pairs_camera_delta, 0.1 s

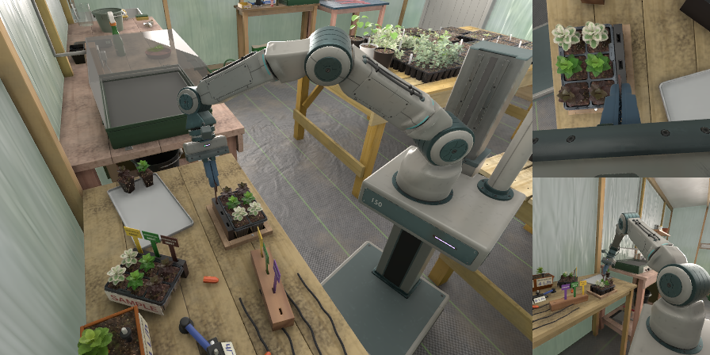R -145 13 861, 18 95 25, -90 26 -35, 1. Camera 682, 1 -78 -63

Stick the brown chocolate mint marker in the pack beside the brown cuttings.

position x=+0 y=+0 z=+0 grip=+26
